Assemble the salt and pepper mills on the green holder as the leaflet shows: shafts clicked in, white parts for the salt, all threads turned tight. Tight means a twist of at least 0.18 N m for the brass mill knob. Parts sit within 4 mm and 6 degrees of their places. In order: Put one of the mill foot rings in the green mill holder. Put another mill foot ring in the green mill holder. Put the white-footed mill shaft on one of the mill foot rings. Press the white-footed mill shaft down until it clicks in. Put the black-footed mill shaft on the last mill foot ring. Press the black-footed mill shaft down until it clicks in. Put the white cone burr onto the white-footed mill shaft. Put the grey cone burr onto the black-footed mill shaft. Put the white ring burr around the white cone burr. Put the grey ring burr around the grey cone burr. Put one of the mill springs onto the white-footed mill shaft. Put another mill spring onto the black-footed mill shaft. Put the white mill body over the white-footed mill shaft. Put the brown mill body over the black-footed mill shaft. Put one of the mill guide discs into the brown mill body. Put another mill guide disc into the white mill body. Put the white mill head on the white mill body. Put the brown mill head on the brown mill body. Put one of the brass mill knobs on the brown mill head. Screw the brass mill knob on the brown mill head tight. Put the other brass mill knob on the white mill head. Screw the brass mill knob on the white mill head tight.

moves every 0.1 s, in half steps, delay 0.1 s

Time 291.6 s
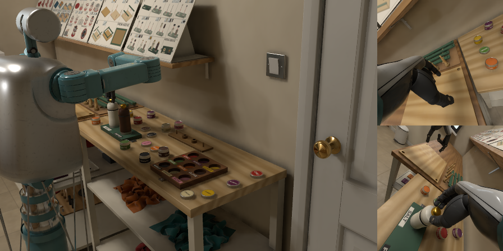C520 R402627698500600500451500587027t515521624i524561626m506563625e457578619 L330623739508600495445500416043t515493625i515414625m506456574e255610693

Ri500494500m500495500
Ri500494499m500494499
Ri500496500m500495500
R500500500499512498500t500505500i499497499m500498499
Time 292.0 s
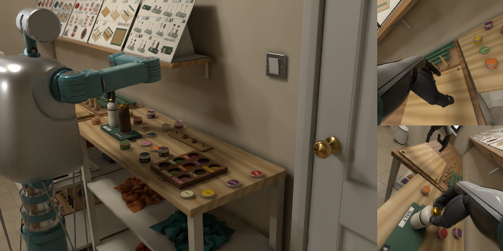C520 R402627698500600500451500587021t515520624i524556626m507558626e457578619 L330623739508600495445500416043t515493625i515414625m506456574e255610693

R499500498499534498500t501513498i498493497m499496497
R500500497500550500500t502521495i498490495m499492495
R502500499500556500500t503524493i497488495m499489494
R500500500500556500500t504522494m499488494
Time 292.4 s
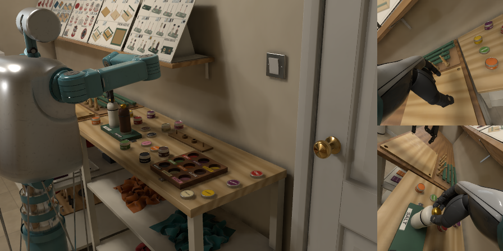C520 R402627698500600500475500597017t514524624i524554625m506558625e457576620 L330623739508600495445500416043t515493625i515414625m506456574e255610693

R500500500502556499500t504523494i497487495m499487494
R499500498502556499500
R499500498500558500500e472486526
R497500500500558500500
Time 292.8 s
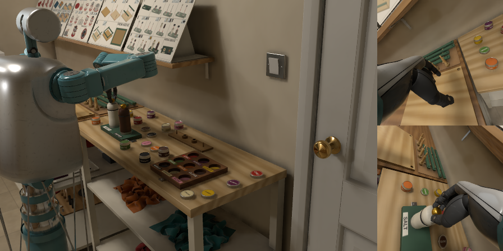C520 R402627698500600500516500599016t513525624i525554625m505557625e453574623 L330623739508600495445500416043t515493625i515414625m506456574e255610693

R496500498500556500500
R496500498500556500500
R496500498498556501500
R493500498498548501500t507522494m500486494e462496529
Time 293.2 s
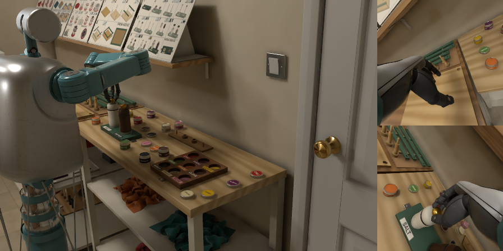C520 R403627698500600501554499584016t512525624i525553625m505558625e447573629 L330623739508600495445500416043t515493625i515414625m506456574e255610693

R493500498500534500500
R493500498500522500500
R499500498500500500500
hold
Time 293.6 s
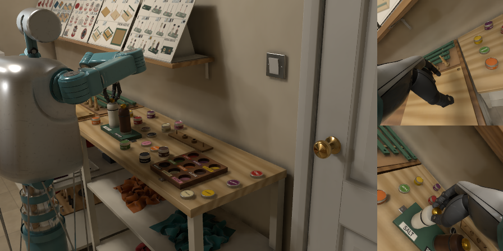C520 R403627698500600501572499570016t513525624i525554625m505558626e441573633 L330623739508600495445500416043t515493625i515414625m506456574e255611693

R497500500
Rt506523493i496486494m500487493
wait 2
R493502500
R487504500497500502500
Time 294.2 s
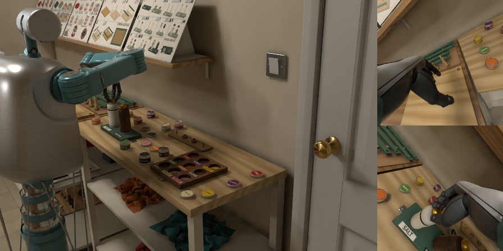C520 R403627698501600501569499572015t514524624i527553625m506557625e442573633 L330623739508600495445500416043t515493625i515414625m506456574e255611693

R484504499497508502500
R487504500497520502500
R487504500498530501500
R489504498498534501500
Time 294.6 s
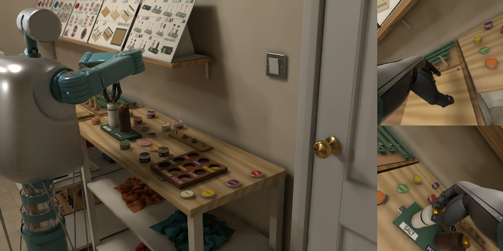C520 R403628698500600500577500564015t513526624i527553625m506558626e440573634 L330623739508600495445500416043t515493625i515414625m506456574e255611693

R489502498500536503500
R487502500500534503500t508521494i493486494m500484492
R487504500498532501500
R487504500498530501500t509521494m499485493e469504516
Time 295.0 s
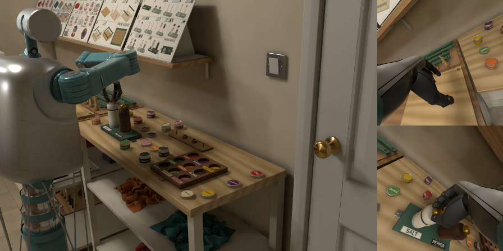C520 R403627698500600500590500543016t513526624i524554626m507560626e434574637 L330623739508600495445500416043t515493625i515414625m506456574e255611693

R487504500500526503500e472500513
R486504498500522503500t506520494i499484493m498484492
R486504498498516501500
hold
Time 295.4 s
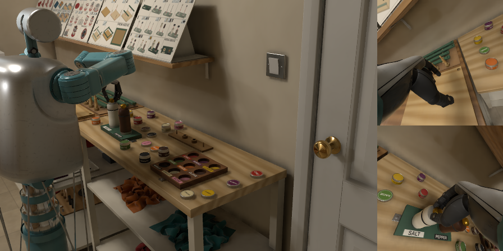C520 R403628698501600501597499525015t517527624i524555626m507560626e429575640 L330623739508600495445500416043t515493625i515414625m506456574e255610693

hold
R487502500498498504500t503518495m498484493
Rt501509498i497494498m499492497
Rt500499500i499500500m499500500
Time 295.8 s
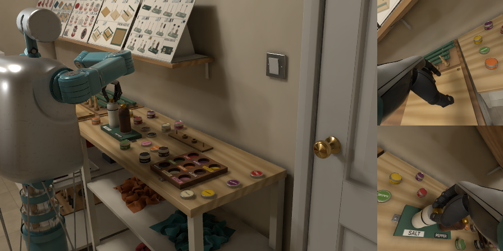C520 R403628698501600500597499523015t517527624i525553625m508560626e428575640 L330623739508600495445500416043t515493625i515414625m506456574e255611693

R487500500i500501500m500501500
Rt501498500i500500499m500500499
Rt500497500i500500499m500499499
Rt500496500i500501499m500500499
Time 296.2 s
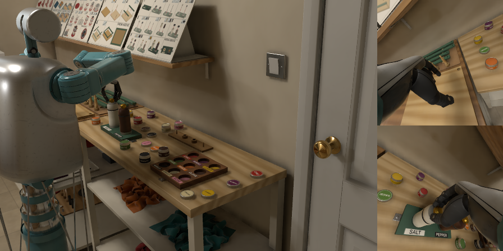C520 R402627698500600500597500523020t517526624i526557626m508565627e428575640 L330623739508600495445500416043t515493625i515414625m506456574e255611693

R493500500t499492500i499513499m500507498
R493498500498494501500t499494501i499517499m499508498
R497498500500468500500t499498501i498515499m498507498
R500498500500438500500t499502500i499505500m499502499
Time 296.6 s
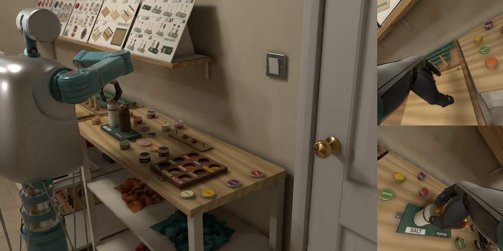C520 R401627698500600500596500527038t516519624i525571625m507572625e428575640 L330623739509600495445500416043t515493625i515414625m506456574e255611693

R502500499498422501500t499504500i499499500m500499500
R502500499498420501500i500497501e564488462
R500500500501422502500m500498500
R500500500501422502500m500499500
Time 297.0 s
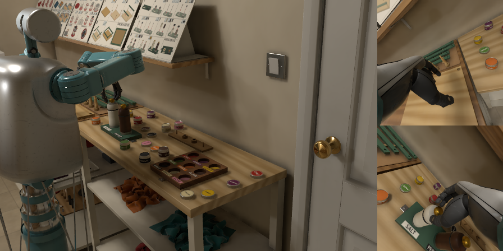C520 R401627698500600499568500574035t515522624i524572625m507572625e439573634 L330623739509600495445500416043t515493625i515414625m506456574e255611693

R500500500498422501500 L500500500
R500500500498422501500e549506458
R500500500500420500500
R500500500500426500500
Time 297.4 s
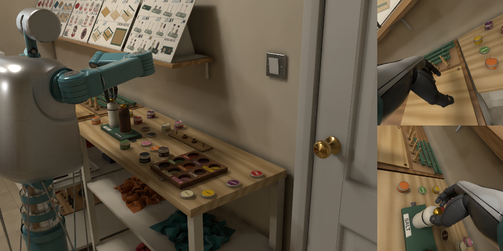C520 R401627698500600499517501599034t515522624i524571626m507572625e451574626 L330623739509600495445500416043t515493625i515414625m506456574e255611693

R500500500501454502500
R501500502501482502500
hold
hold
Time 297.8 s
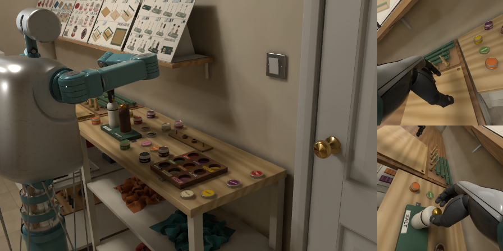C520 R401627698500600500488500599034t515522624i524571626m507572625e455576621 L330624739509600495445500416043t515493625i515414625m506456574e255611693

hold
R502502499t500505500i500494500m500496500
R503504498
Rt500499500i500494500m500496500
Rt500498500i500493500m500496501
Ri500494500m500496501
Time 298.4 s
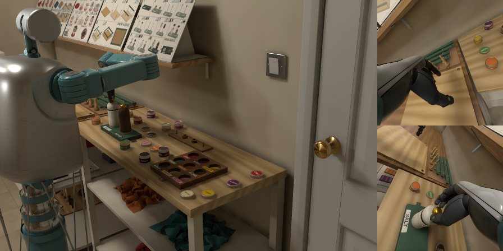C520 R402627698500600500489500599027t515525625i524565626m507568625e456576621 L330623739508600495445500416043t515493625i515414625m506456574e255611693

Ri500493500m500495500
Ri500493500m500494500
Ri500493500m500494500
R500502500i500494500m500494500
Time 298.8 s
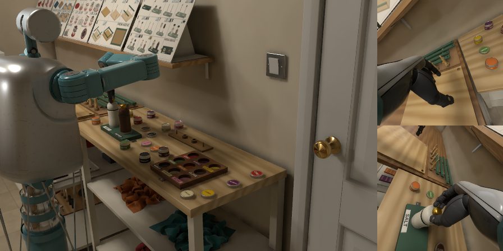C520 R402627698500600500489500599022t515523625i524558626m507562626e456576621 L330623739508600495445500416043t515493625i515414625m506456574e255611693

R500504500500502500500t500503500i499496499m500498499
R500504500500518500500t501511498i498494497m499496497
R502504499499534498500t501519496i497491496m499493496
R502502499499542498500t502525492i497488494m499489494e482488519
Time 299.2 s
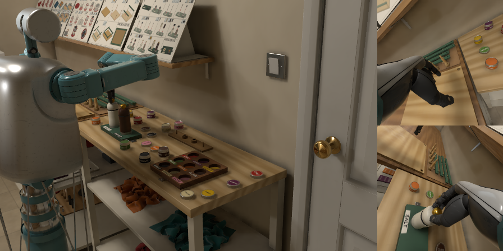C520 R402628698500600500494500600018t515524625i524554626m507559625e455576621 L330623739508600495445500416043t515493625i515414625m506456574e255611693

R502500499500542500500i497488495
R502500499500542500500t502524493i497487495m499487495
R502500499500544500500
R500500500500544500500
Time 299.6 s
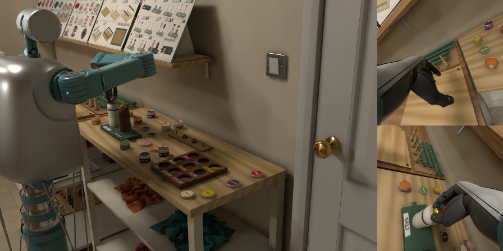C520 R402628698500600500524501597014t515527624i524553625m506560625e451574625 L330624739508600495445500416043t515493625i515414625m506456574e255611693

R500500500499542498500m500486494
R499500498499540498500e471492522
R499502498500536500500
R499502498500530500500
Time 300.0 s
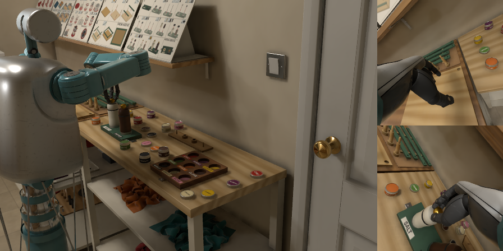C520 R402628698500600499553500585014t514527624i525552625m506560626e446574630 L330623739508600495445500416043t515493625i515414625m506456574e255611693

R499500498500524500500
R498500497500514500500i496489496m499484493
hold
hold
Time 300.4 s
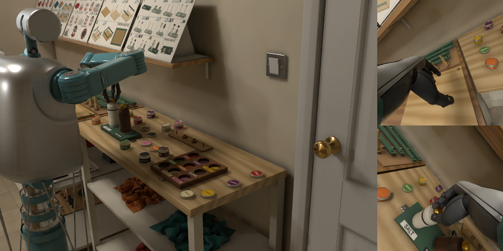C520 R402628698500600500567500574014t514527624i525552626m506560626e442574633 L330624739508600495445500416043t515493625i515414625m506456574e255611693

hold
R498502497498522501500
R498502497498544501500
R498502497498554501500e458504527
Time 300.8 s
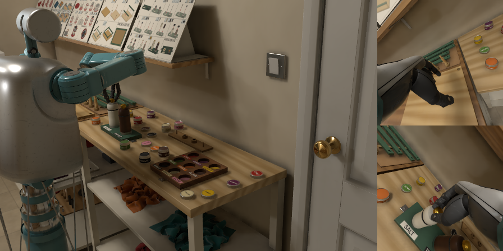C520 R402628698500600500571499570014t514527624i524552626m506560626e441574634 L330624739508600495445500416043t515493625i515414625m506456574e255611693

R496502498498554501500
R495502496498554501500
R495502496498550501500
R494502495498532501500
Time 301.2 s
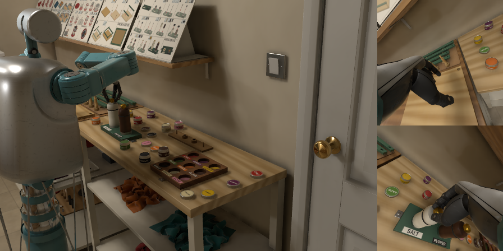C520 R403628698500600500593500537014t514528624i524552626m506561626e432575639 L330624739508600495445500416043t515493625i515414625m506456574e255611694

R492502496498512501500
hold
hold
R493500498t503516495i497491496m499487494
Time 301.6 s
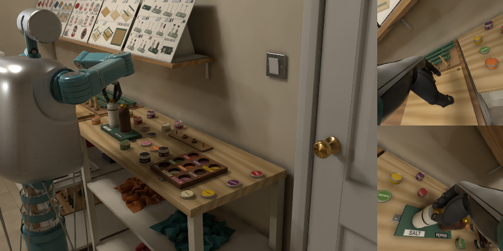C520 R403628698501600500597499522014t514528624i524553626m506561626e429576640 L330624739508600495445500416043t515493625i515414625m506456574e255611693

Rt501506499i499497499m500495498
Rt500499500i500501500m500501500
hold
R492498499t500498500i499501500m500501500
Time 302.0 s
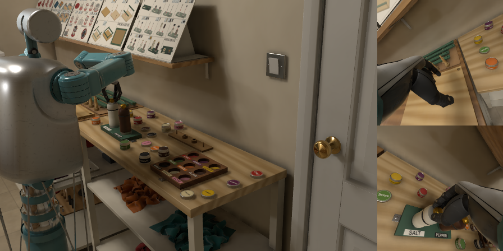C520 R403628698501600500597499522016t515527624i525555627m506562627e428576640 L330624739508600495445500416043t515493625i515414625m506456574e255611693

R493496500500494503500t500497500i499501499m500501499
R494496499500464503500t500494500i500507500m500504499e526488488
R497498500498432501500t500491500i500515498m500508498
R499500498500418500500t500494500i500517497m500508498
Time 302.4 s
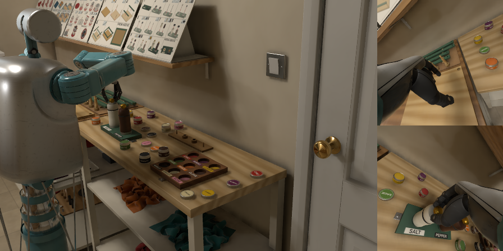C520 R402627698500600500595500532024t514524624i524559627m506567627e430575639 L330624739508600495445500416043t515493625i515414625m506456574e255611693

R500500500500416500500t501499500i499510498m500505498e564486459
R500500500500416500500t501503500i499502500m501500500
R500500500500416503500i500498501m500498500
R500502500500416503500
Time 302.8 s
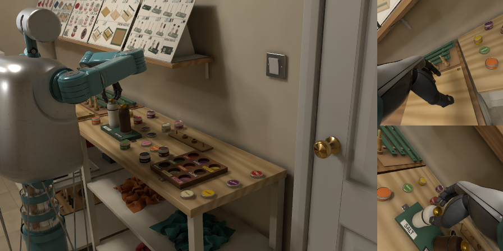C520 R402627698501600500560500580039t515520624i524574625m506574625e443572631 L330623739509600495445500416043t515493625i515414625m506456574e255611693

R501500502500416500500m500499500e549510458
R500500500500416500500i500499500
R500500500498416501500
R502498499498416501500
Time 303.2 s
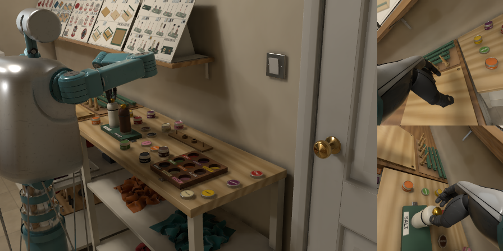C520 R402627698501600499502500600035t515522624i524572625m507572625e454575623 L330624739509600495445500416043t515493625i515414625m506456574e255611693

R501498502501420502500
R501500502503448500500e505510494
hold
hold
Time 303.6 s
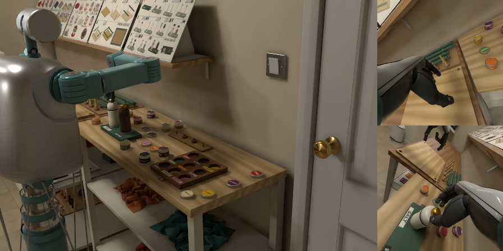C520 R402627698500600500452500588035t515522624i524571625m507572625e457578619 L330623739508600495445500416043t515493625i515414625m506456574e255611693

hold
Rt499501500
Rt500505500i500495500m500496500
R500502500
R500504500t500499500i500495500m500495500
